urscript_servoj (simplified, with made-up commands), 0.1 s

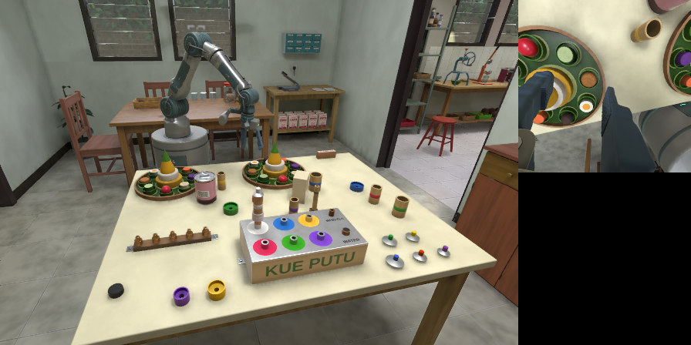R joints -58 29 103 -2 53 -107, 311 435 188, -2 -9 -100, -23 -97 9, 75. Torso joints 269. Base. Camera 1616 537 694, -89 -2 -45, -3 100 1
servoj([-1.0114, 0.5009, 1.7966, -0.0346, 0.9278, -1.8758])
rq_move(42)
set_torso([0.269])
set_base([0.000, 0.000, 0.0000])

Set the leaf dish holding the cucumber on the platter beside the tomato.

servoj([-1.0165, 0.4017, 1.8345, -0.0381, 0.9973, -1.8703])
rq_move(0)
